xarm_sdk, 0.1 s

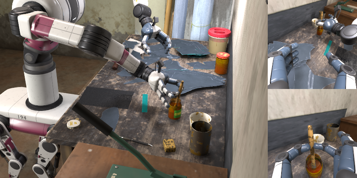R 774 -186 126, 90 -40 -19, -41 -91 0, 6, tips 0 -14 128, 23 78 145, 0 10 131, -23 86 142. L 625 97 186, 51 -64 -57, -78 -62 0, 79, tips 0 49 145, 23 -48 147, 0 -47 147, -23 -48 147. Camera 883 -1345 771, -22 85 -48, 97 26 1
right.set_servo_cartesian([773.9, -185.6, 126.1, -179.9, -79.2, -24.0])
right.set_gripper_position(43)
right.move_thumb(0.0, -14.0, 128.0)
right.move_index(23.0, 77.7, 144.8)
right.move_middle(0.0, 10.1, 131.2)
right.move_ring(-23.0, 86.0, 142.0)
left.set_servo_cartesian([625.2, 96.9, 186.4, -180.0, -55.0, -51.7])
left.set_gripper_position(532)
left.move_thumb(0.0, 49.2, 144.8)
left.move_index(23.0, -47.7, 146.6)
left.move_middle(0.0, -47.4, 146.6)
left.move_ring(-23.0, -48.1, 146.7)

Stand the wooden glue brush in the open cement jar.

right.set_servo_cartesian([773.9, -185.6, 126.2, -179.9, -79.1, -24.0])
right.set_gripper_position(75)
right.move_thumb(0.0, -17.5, 128.0)
right.move_index(23.0, 78.5, 144.8)
right.move_middle(0.0, 12.6, 130.2)
right.move_ring(-23.0, 86.6, 141.2)
left.set_servo_cartesian([625.1, 97.0, 186.4, -180.0, -55.0, -51.7])
left.set_gripper_position(538)
left.move_thumb(0.0, 50.2, 144.6)
left.move_index(23.0, -48.0, 146.6)
left.move_middle(0.0, -47.8, 146.6)
left.move_ring(-23.0, -48.4, 146.7)
